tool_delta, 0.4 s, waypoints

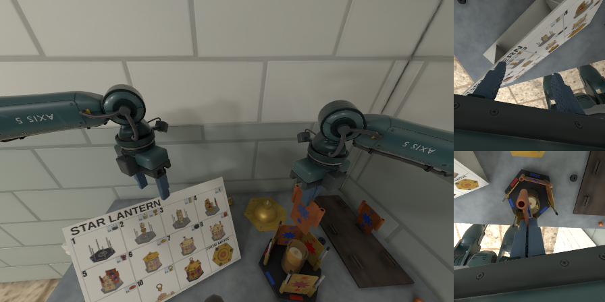R 202 310 269, 1 100 1, 94 -1 34, 1. L -183 286 283, -1 100 0, 89 1 -46, 68. Base. Camera 620, 0 53 85, 100 0 0

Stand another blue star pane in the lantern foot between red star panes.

R469433509501499492499 L500500500 B500500500
